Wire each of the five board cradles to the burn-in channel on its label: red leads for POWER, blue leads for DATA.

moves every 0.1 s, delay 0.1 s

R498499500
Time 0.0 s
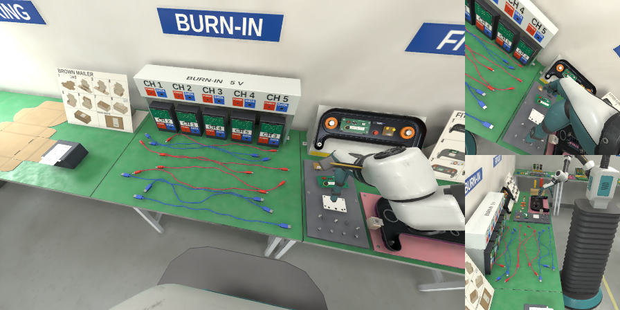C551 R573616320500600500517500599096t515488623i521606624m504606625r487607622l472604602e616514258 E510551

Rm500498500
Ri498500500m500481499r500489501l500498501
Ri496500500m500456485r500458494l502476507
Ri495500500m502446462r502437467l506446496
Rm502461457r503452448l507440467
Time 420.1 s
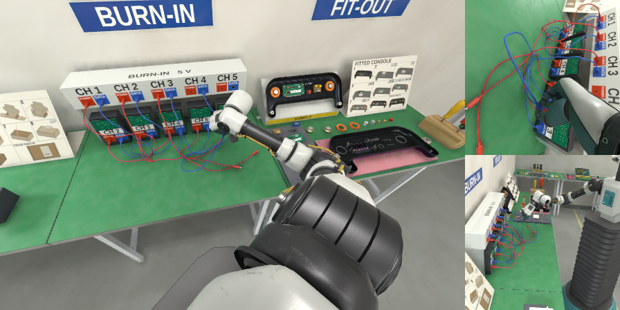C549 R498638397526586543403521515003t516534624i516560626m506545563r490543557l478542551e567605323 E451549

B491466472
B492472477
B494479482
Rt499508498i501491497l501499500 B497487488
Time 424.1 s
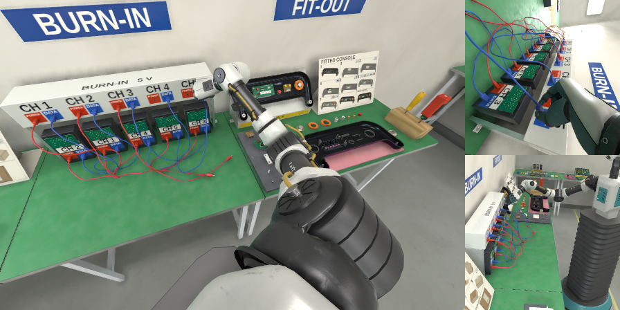C549 R474615425476570568406500467003t515534625i516559625m506545563r490543556l478541551e545600336 E451549

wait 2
R500498501499502501500
R499498504497504502500
R498498506
R498498506
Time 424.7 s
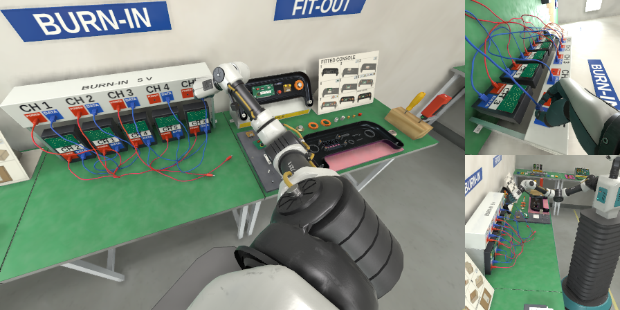C549 R473615427477571567405497470003t515534625i516559625m506545563r490543556l478541551e542600336 E451549

R498498506
R498498505
R498498505500499500500
R498497505500498500500
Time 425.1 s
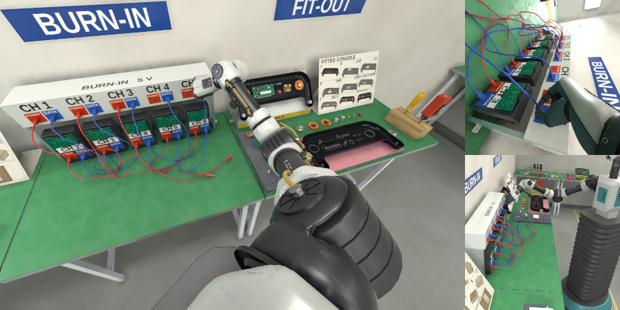C549 R473615430477571566405497470003t515534625i516559625m506545563r490543556l478541551e539599338 E451549

R499497503
R500498501t501510497
Rt501511496i501490497
Rt500513496i501488496
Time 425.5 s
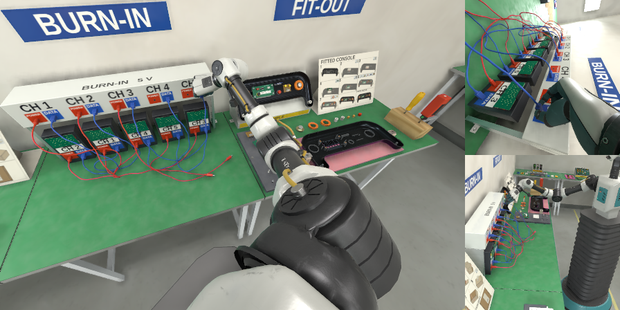C549 R472615431476571566405497469003t516534624i516559625m506545563r490543556l478541551e537598339 E451549

Rt501514495i502486495m500500499
Rt501515495i503484495l500501500
R500498502501499500500t502523491i504477490
R499498504t502526489i504474488
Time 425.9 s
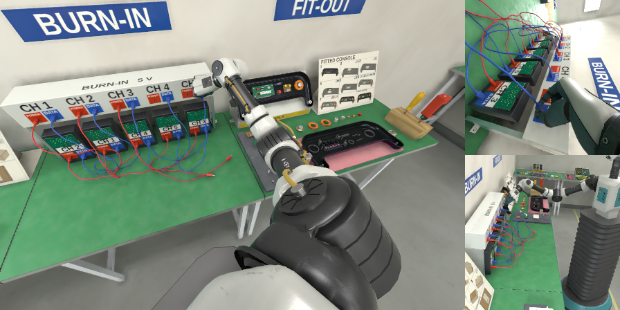C549 R472615431476571566405497468002t516535624i517559625m506545563r490543556l478542551e537597339 E451549

R498497506501498501500l501500500
R497497507500498500500
R498498508
R498498509
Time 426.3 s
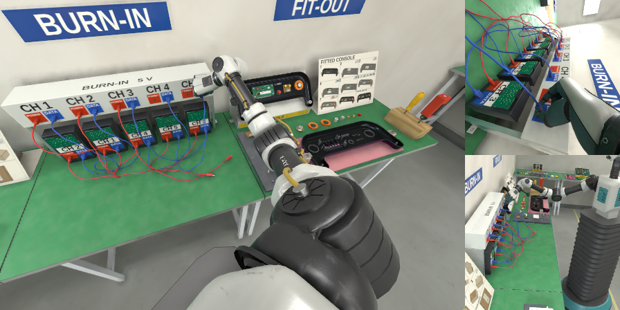C549 R472615433474572565406497465002t517535624i516559625m506545562r490543556l478542551e534595341 E451549

R497498510
R497499511t501526489
R497499511
R497499511
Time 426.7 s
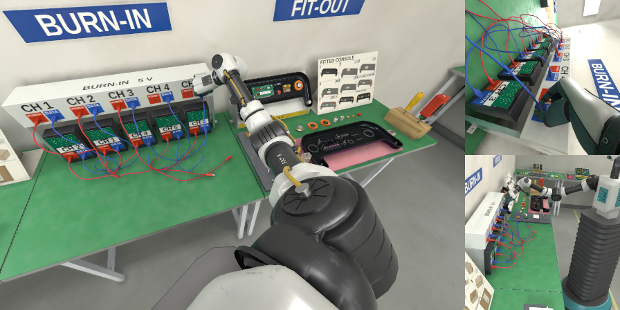C549 R471614435474572564406497465001t519536624i516559625m506545562r490543556l478542551e531594342 E451549

hold
hold
hold
hold
R499499505t500513495i502487495
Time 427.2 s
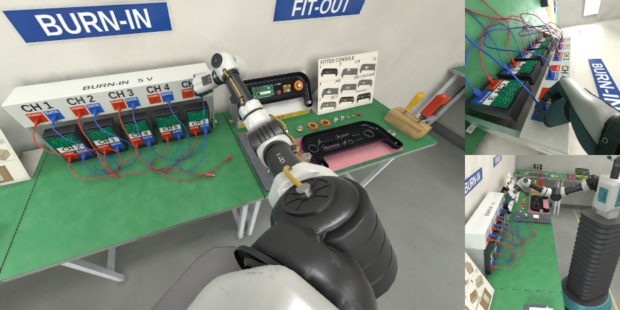C549 R471615435474572564406497465001t519536624i516559625m506545562r490543556l478542551e531594342 E451549

R500499503t500501500i500499500
R500499500t500498500i500502500
R501498497501500501500t500496500i499503500
R502496492t500496500i500503500
